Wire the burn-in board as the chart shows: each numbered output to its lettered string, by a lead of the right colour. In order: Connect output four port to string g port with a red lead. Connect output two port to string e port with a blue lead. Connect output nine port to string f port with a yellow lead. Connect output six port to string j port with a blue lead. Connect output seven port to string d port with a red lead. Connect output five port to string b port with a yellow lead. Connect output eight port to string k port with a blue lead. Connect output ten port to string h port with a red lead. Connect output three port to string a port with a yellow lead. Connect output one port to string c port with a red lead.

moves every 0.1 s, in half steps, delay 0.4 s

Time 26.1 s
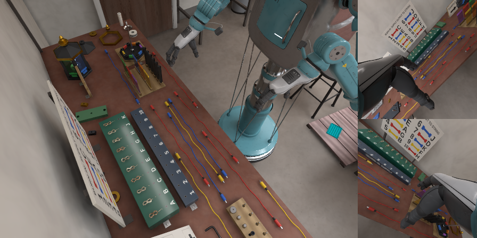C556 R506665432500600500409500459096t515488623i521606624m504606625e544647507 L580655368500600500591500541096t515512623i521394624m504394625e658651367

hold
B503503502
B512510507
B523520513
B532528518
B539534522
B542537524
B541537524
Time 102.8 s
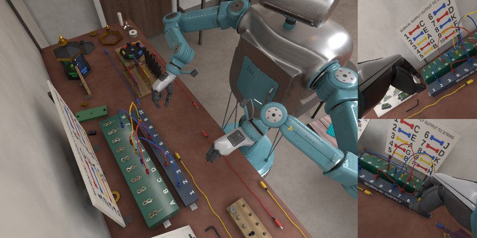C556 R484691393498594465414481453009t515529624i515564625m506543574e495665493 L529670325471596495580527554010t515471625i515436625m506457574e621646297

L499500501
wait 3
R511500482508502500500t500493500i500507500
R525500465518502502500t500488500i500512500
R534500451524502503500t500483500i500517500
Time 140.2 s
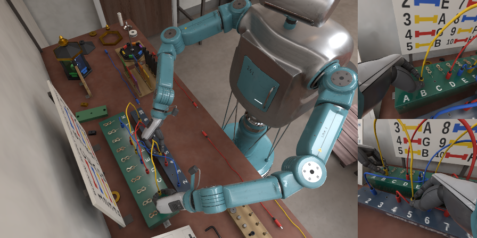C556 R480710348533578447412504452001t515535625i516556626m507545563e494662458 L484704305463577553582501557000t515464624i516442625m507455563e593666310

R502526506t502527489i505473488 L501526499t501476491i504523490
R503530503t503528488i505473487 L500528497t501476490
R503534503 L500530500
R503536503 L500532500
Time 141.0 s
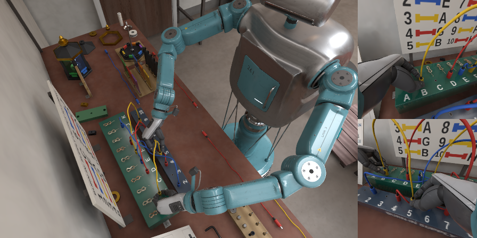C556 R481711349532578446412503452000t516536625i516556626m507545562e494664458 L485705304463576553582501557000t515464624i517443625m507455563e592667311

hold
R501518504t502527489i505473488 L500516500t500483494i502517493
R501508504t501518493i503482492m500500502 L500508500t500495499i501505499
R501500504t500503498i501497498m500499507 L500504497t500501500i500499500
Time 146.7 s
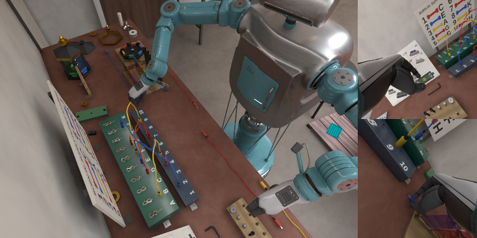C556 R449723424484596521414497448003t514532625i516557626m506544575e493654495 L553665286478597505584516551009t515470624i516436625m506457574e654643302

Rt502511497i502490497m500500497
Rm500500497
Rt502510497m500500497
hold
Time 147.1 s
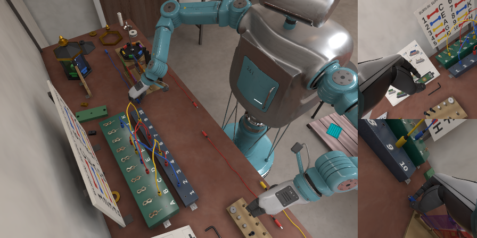C556 R449723424484596521414497448002t514533624i516555626m506544573e493654495 L553665286478597505584516551009t515470624i516436625m506457574e654643302

Rm500500497
hold
R501496499t502511497i502488496m500500497
R505478493t502512496i502487495m500500497
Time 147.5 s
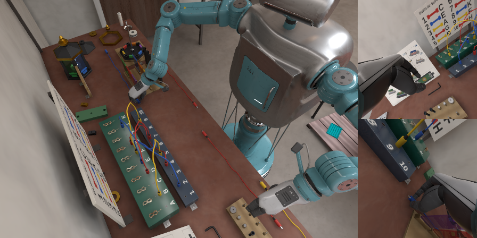C556 R449723424484596521414497448001t515534624i517555626m506544569e493654495 L553665286478597505584516551009t515470624i516436625m506457574e654643302

R508454485
R512430481496500501500m500501497e496468498
R512414481493500504500e498462507
R511406485487500506500e502466514
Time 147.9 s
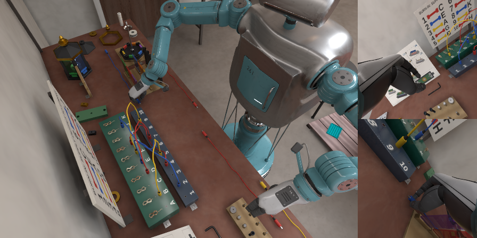C556 R449722423484596521414497448001t515534624i517555626m506544566e493654495 L553665286478597505584516551009t515470624i516436625m506457574e654643302

R512402487484498506500e505468520
R510402491486498505500
R510402491486498505500
R510400491486498505500
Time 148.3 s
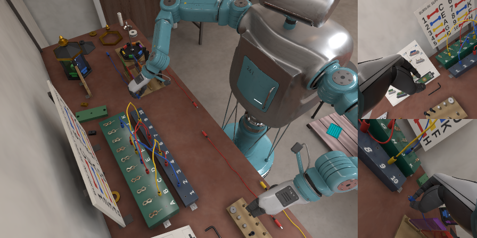C556 R452706419482597517415493448002t515533624i517555626m506545563e492648495 L553665286478597505584516551009t515470624i516436625m506457574e654643302

R510400494486498505500
R509400495487498504500e506464510
R510402494487498504500e506464510
R513402494487498504500e505468503
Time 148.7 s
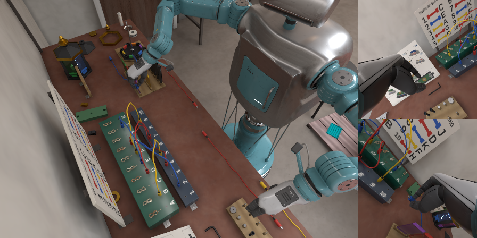C556 R454685417477597505416483449002t515533624i517555626m506545563e493642500 L553665286478597506584516551009t515470624i516436625m506457574e654643302

R517402495487498504500e505470503
R521404497487498504500e505470503
R531408499487498504500e507474505
R547416501486496502500e511470509
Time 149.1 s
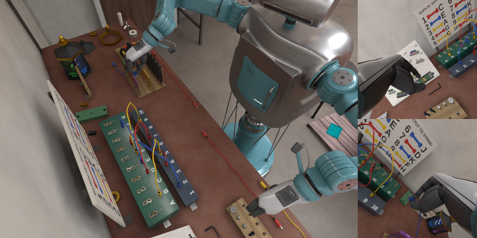C556 R456664415475597495417476449002t515533624i517555626m506545563e495635503 L553665286478597505584516551009t515470624i516436625m506457574e654643302

R565434504487496501500e511476512
R582462505490496498500e509484513
R592492501493496495500e507488507
R594508488495498494500
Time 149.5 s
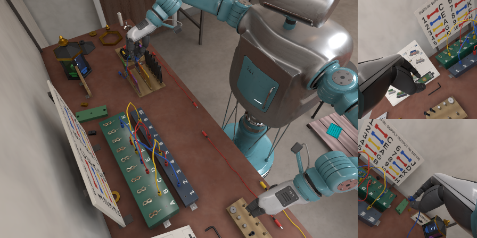C556 R462643414472595485419468451002t515533624i517555626m506545563e496629504 L553665286478597505584516551009t515470624i516436625m506457574e654643302

R593516476496498496500
R589522461499498496500
R581528452
R573536443502500496500
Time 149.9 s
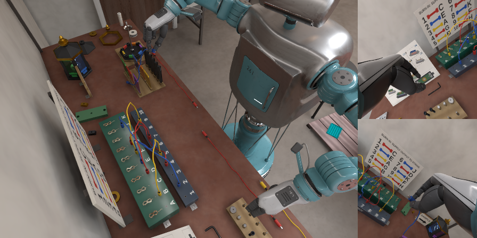C556 R479637414474594477420466451002t515533624i517555626m506545562e498624506 L553665286478597506585516551009t515470624i516436625m506457574e654643302

R566544439503500495500e486480403
R559550434503500495500e490486399
R551552433503500495500t503513497e496494399
R545558433503500495500e499506402
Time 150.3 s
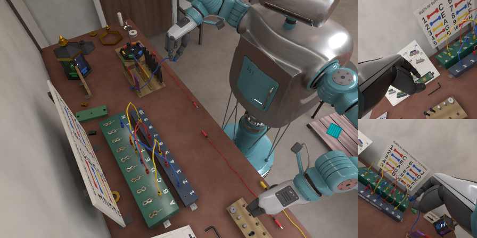C556 R498642406476594476419467451002t515533624i517555626m506545563e495620496 L553665286478597505584516551009t515470624i516436625m506457574e654643302

R541562432503500495500e504514402
R536564433503498495500
R534564433502498493500 L500500500
R531566432502500493500
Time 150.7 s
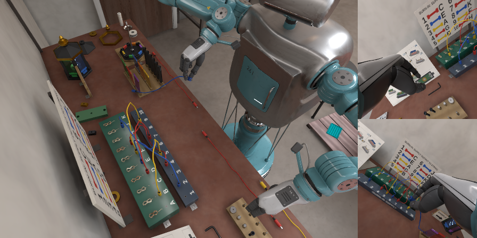C556 R510653392480595478418471450002t515533624i517555626m506545562e493617474 L553665286478597505584516551009t515470624i516436625m506457574e654643302

R528568432503500495500
R528568432503500495500
R528568432503500495500e525538432
R528568435502500493500e531538435
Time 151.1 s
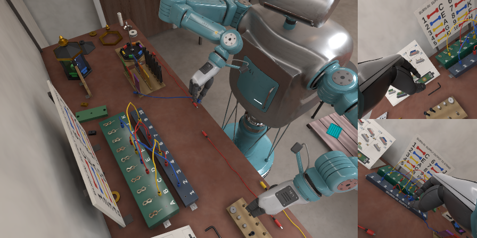C556 R518667378484597481417476449002t515533625i517555626m506545563e495622454 L553665286478597505584516551009t515470624i516436625m506457574e654643302

R528570435502498493500e532538442
R528570435502498493500e534552445
R528570435503500495500e535580450
R529572437502500493500e541602456
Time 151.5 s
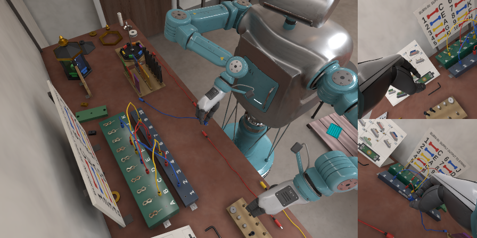C556 R525682363488598484416482449002t515533625i517555626m506545563e500630438 L553665286478597505584516551009t515470624i516436625m506457574e654643302

R528572438503500492500e546598462
R527574441503500492500e553590466
R529574445503500492500e556570469
R527572449502500493500e557558474
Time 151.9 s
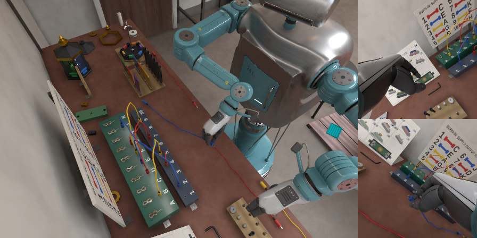C556 R531697349493599487415487449002t515533625i517555626m506545563e507642426 L553665286478597505584516551009t515470624i516436625m506457574e654643302

R522562459502498496500e554550479
R516550473502498496500
R508534485
R502516493
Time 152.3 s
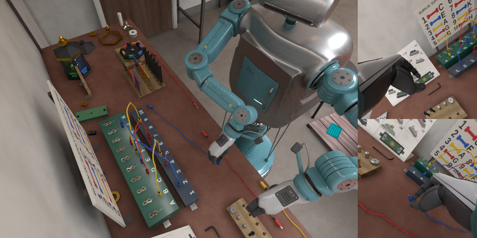C556 R538713337499600490414494448002t515533625i517555626m506545562e519661418 L553665286478597505584516551009t515470624i516436625m506457574e654643302

Rt502509497i500492497
Rt502510497i500491497
Rt502507498i500494498
Rt502506498i501495498m500499501
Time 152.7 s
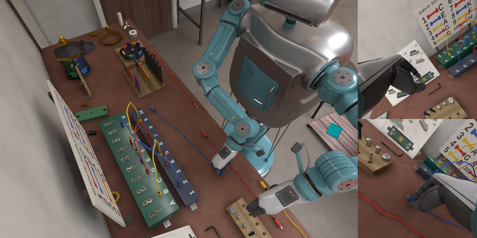C556 R541722332502600491415497448002t515533625i517555626m506545562e528668415 L553665286478597505584516551009t515470624i516436625m506457574e654643302

Rt501506498m500499502
Rm500499503
hold
R500492500t500503499i500497499m500501500
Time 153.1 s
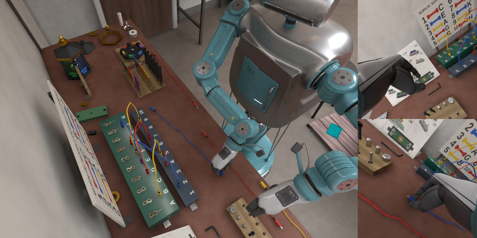C556 R541722332502600491415497448002t516533625i516556626m506545562e528669414 L553665286478597505584516551009t515470624i516436625m506457574e654643302

R499478501t500499500i500499500m500500498
R495458507i500501500m500500498
R491438516t500498500i500502500
R479432537505502503500t501498500i500503500 L495502507497500497500
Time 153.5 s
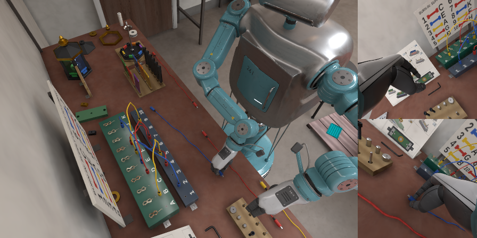C556 R541722332502600491415497448002t516533624i516556626m506544565e528669415 L553665286478597505584516551009t515470624i516436625m506457574e654643302

R468438558511502506500t500497500i499504500 L492506515492498494500
R459452574515500508500t500497500i499507500m500500502e443454532 L487510522488498492500
R456464582518500508500t499499500m500499507e441446536 L484512525484498491500
R454472587522502510500m500500506e448458538 L483512526482496489500
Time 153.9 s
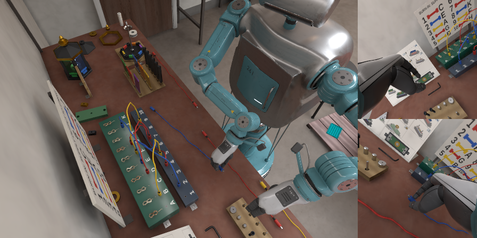C556 R540712334502600491415497448005t516531624i516557626m506544563e524666415 L553665286478597505584516551009t515470624i516436625m506457574e654643302

R455478588522502510500m500500503e452458543 L484512527482496489500
R452480588522500510500m500500502e455436543 L484514530482496489500
R452482588523500511500m500500502e461416540 L483514532481496488500
R450486588525502513500e466428543 L482520534481498488500
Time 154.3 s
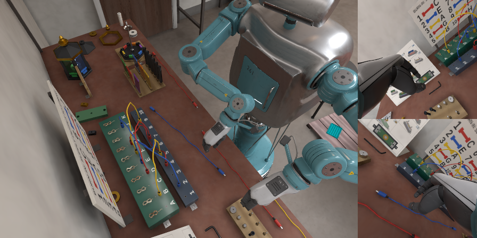C556 R531702351496600501415497448010t515529624i515564626m506543568e513657422 L550667291484599495585516551009t515470624i516436625m506457574e650644300

R444490585525502513500m500500502e470448548 L482526537480498486500
R441494582525502513500m500500502e476448545 L485534546478496485500
R437500580525502513500m500500502e479454546 L483540553477496483500
R432506574526502514500m500500502e482468543 L482548558476496479500
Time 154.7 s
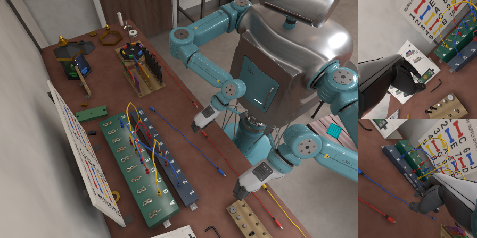C556 R520698370487598517415498448010t515529624i515565626m507544571e503644431 L547670297493598482584515551009t515470624i516436625m506457574e640646298

R428512570526500514500e488466538 L485556564474494477500
R431516558525500516500e493474525 L488560567476496479500e400526523
R436518546520502514500e495490518 L491560565479498479500e406516527
R441522539519502512500 L489562563479498479500e402472528
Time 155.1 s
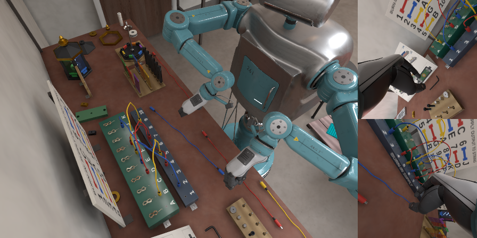C556 R507697388478592533414498448010t515529624i515565626m507543573e498634441 L544678306505594466585514551009t515470624i516436625m506457574e626650297

R438526539520500514500 L489568566479498479500e389434540
R435532542522500515500 L491572565477496477500e379432560
R440542538520500514500 L494578556477496477500e385462576
R450552534518500514500e494540500 L496580547480498480500e405494580
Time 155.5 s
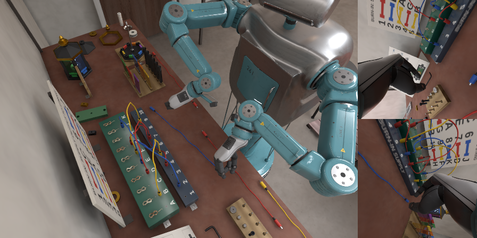C556 R492700400469582548414498449010t515529624i515565626m507543574e496629447 L542690319521585451585509551009t515470624i516436625m506457574e605655302

R467552524515500511500e498544494 L498568528485500486500e435508563
R486546515509500508500 L499554511491500492500e462508542
R498528504504500504500 L501530501e483504520
R501512501501500501500 L500512500
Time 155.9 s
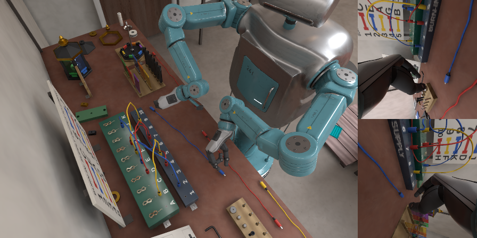C556 R479707409461570560414497448010t515529624i515565626m507543574e494632449 L541705332534570438585505552009t515470624i516436625m506457574e581644314

R500502500 L500502500
hold
hold
R494502500500490500500 L500502500499494499500
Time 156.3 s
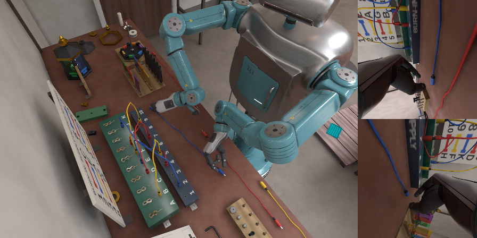C556 R475715411458564564414496448010t515529624i515565626m507543574e495639447 L541715334538564433585504552009t515470624i516436625m506457574e571645324

R487506498500480500500 L501506501499490499500
R483508499500476500500 L501508501500488500500
R483508499499476499500 L503510500500488500500
R485510498500476497500e490502531 L503512500500488500500
R485514498501476499500e490514533 L501514501500488500500
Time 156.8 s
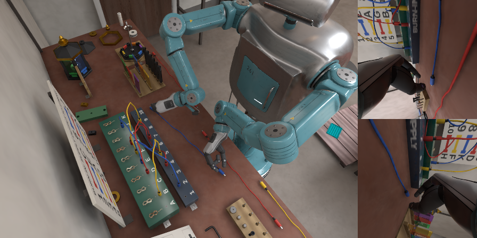C556 R475715411456564563416496446010t515529624i515565626m507543574e494639448 L541715334539564434585503553009t515470624i516436625m506457574e571646324

R492520500500484500500e493524525 L500520500
R497522500e496528514 L500522500
R499520501e498528507 L500520500500500500500
R500516500e498522507 L500518500
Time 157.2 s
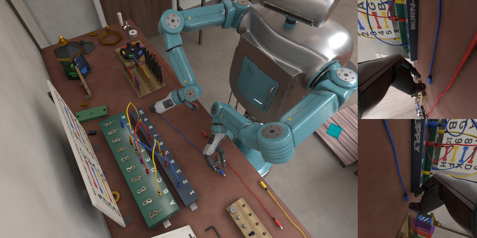C556 R471717411446565554427497432010t515529624i515565626m507543574e493639453 L541717334545564438580503560009t515470624i516436625m506457574e570649325

R500512500e500520506 L500512500
R500510500e500518506 L500508500
Re500512506
L500502500
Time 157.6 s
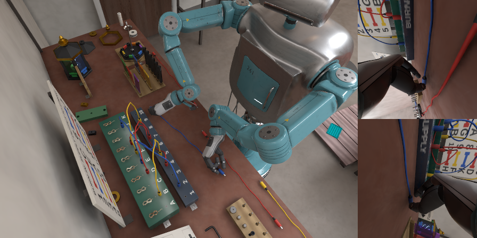C556 R470721410443564551432497427010t515529624i515565626m507543574e491644456 L541721334547564439577503563009t515470624i516436625m506457574e569652326

hold
Rt501500500
Rt501502500i500496500 Lt501498500i500502500
Rt501505500i501493500 Lt501495500i500505500
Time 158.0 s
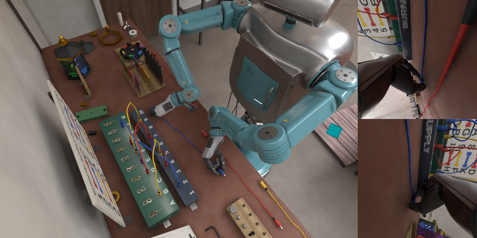C556 R470723410443565551432497427010t515529624i515565626m507543574e491647457 L541723334547564439577503563009t515470624i516436625m506457574e569653327

L500502500
R499502499t501505500i501493500 Lt500495500i500505500
Rt501505500i501493500 Lt501495500i501505500
Rt501501500i500497499 Lt501497500i500502500
Rt501505498i501494497m500500499 Lt502496499i501504499
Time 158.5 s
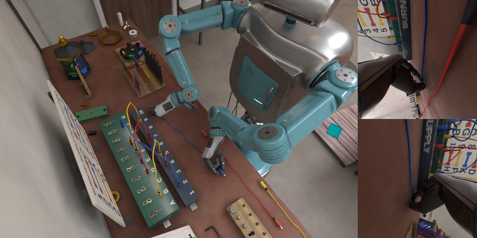C556 R470723410443565551432497427006t515531624i516561626m507543574e491648458 L541723334547564439578503563005t515468624i516438626m506457574e569653327

Rt501509497i501491496m500500497 Lt502493497i501508497m500500498
Rt502510497 Lt502491496i502510496m500500497
Rt502508498i501494498m500500497 Lt502490497i502511497m500500497
Rt502508498i501493498m500500497 Lt501492498i501507498m500500497
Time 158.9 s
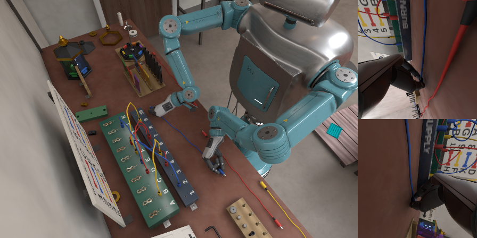C556 R470723410443564551432496427003t514533625i516557626m507543574e491648457 L541723335547564439578503563002t514466625i516441626m506457574e569653327

Rt502507498i501494498m500500497 Li501508498m500500497
Rt502506498i501495498m500500497 Lt501491498i501509497m500500497
R500498500t502508498i501493498m500500497 L500498500t501494499i500505499m500500497
R501482499497500497500t502511497i502490497m500500497 L496484498504500502500t502493498i501507498m500500497
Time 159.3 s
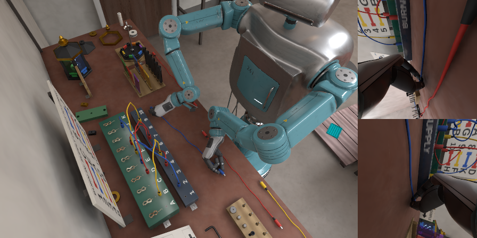C556 R470723410443564551432497427002t514533624i516556625m507544570e491648457 L541723334547564439577503563000t514465624i516442626m506457571e569653327

R500462497495500491500t501507498i501493498m500500497 L489462497510500505500t502494498i501506498m500499498e507460483
R495438497490502485500t501505499i501494498m500501498 L476436497515500511500e505426485
R485420498484502479500m500501500 L464420502520500514500t501493498e508400488
R473412500479504476500t501506498 L457414509526502517500t501491498i501507498m500500499e521408481
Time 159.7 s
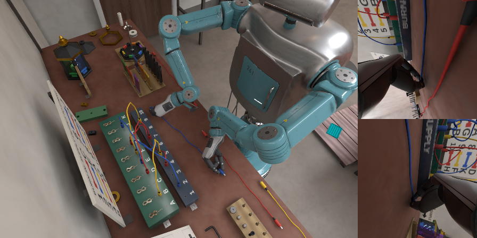C556 R470723410443565551432497427002t515534624i516557626m507544567e491648458 L541723335547564439578503563001t514465625i516442626m507457567e569653327

R466412504476506473500t501507498 L454414512530502522500t501493498i501506498e533432474
R460416506475508474500 L451416511531502523500e537446472
R457420506475510474500t500508498i501493498 L451420511530502522500
R454424506472510474500t500507498i501494498m500500499 L451424514530502522500m500500501
